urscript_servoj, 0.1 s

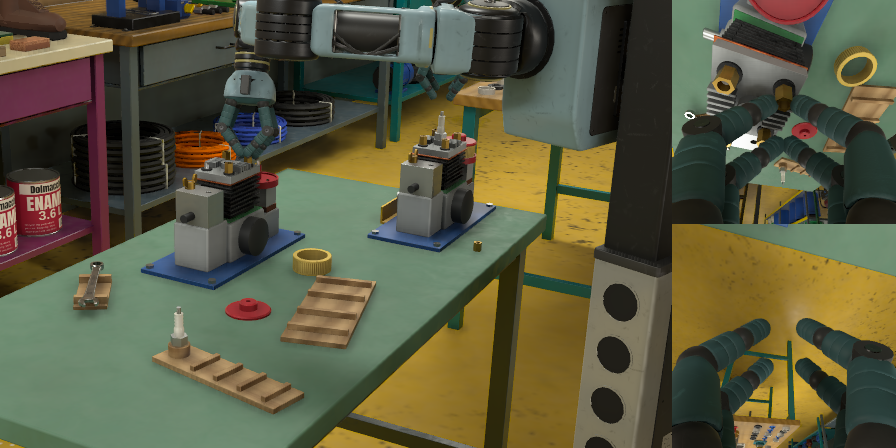R joints 95 43 -95 93 77 -93 16, 548 -247 220, 16 -25 -96, 84 54 0, 19, tips 19 -18 131, 19 17 131, -19 17 131, -19 -17 131. L joints 93 46 -98 83 -92 100 -105, 505 306 186, -18 23 -96, -79 -62 0, 8, tips 19 12 130, 19 -12 131, -19 -6 128, -19 6 128. Torso joints 716. Base. Camera -837 1414 648, 67 -67 -32, -69 -72 3
servoj([1.6586, 0.7537, -1.6641, 1.6153, 1.3433, -1.6209, 0.2873]) # right
rq_move(212) # right
set_thumb([0.019, -0.018, 0.131]) # right
set_index([0.019, 0.017, 0.131]) # right
set_middle([-0.019, 0.017, 0.131]) # right
set_ring([-0.019, -0.017, 0.131]) # right
servoj([1.6193, 0.8040, -1.7182, 1.4481, -1.6024, 1.7433, -1.8365]) # left
rq_move(236) # left
set_thumb([0.019, 0.012, 0.130]) # left
set_index([0.019, -0.012, 0.131]) # left
set_middle([-0.019, -0.006, 0.128]) # left
set_ring([-0.019, 0.006, 0.128]) # left
set_torso([0.716])
set_base([0.000, 0.000, 0.0000])

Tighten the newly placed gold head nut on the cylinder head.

servoj([1.6587, 0.7544, -1.6640, 1.6166, 1.3431, -1.6209, 0.2880]) # right
rq_move(213) # right
servoj([1.6439, 0.8716, -1.7431, 1.6105, -1.7453, 1.6488, -2.3994]) # left
rq_move(255) # left
set_thumb([0.019, 0.006, 0.128]) # left
set_index([0.019, -0.001, 0.126]) # left
set_middle([-0.019, -0.001, 0.126]) # left
set_ring([-0.019, 0.002, 0.126]) # left
